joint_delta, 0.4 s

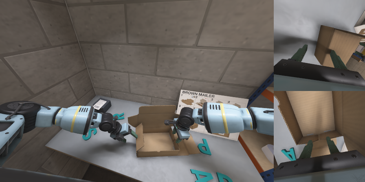R joints 97 37 -121 100 84 -59 -35, 426 -204 80, 2 2 -100, 99 17 2, 47. L joints 84 42 -112 109 79 -32 75, 382 87 81, 8 -55 -83, 13 -82 55, 78. Torso joints 519. Base. Camera 93 11 660, 81 9 -58, 11 -99 0

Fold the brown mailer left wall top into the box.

R492497496492496505499502 L495404503487325451680487 T499
